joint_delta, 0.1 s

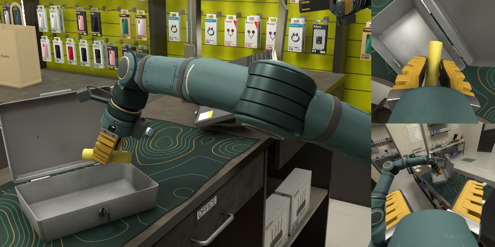R joints -9 -20 -10 129 70 53 76, 398 -127 372, 49 87 -11, 87 -50 -5, 87. L joints 42 47 62 82 101 -66 48, 685 325 112, 41 13 -90, 30 -95 0, 22. Torso joints 143. Camera 47 1029 504, 50 -80 -33, -85 -52 -2

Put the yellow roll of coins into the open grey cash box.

R500499499501500501500500 L508517487468492513475484
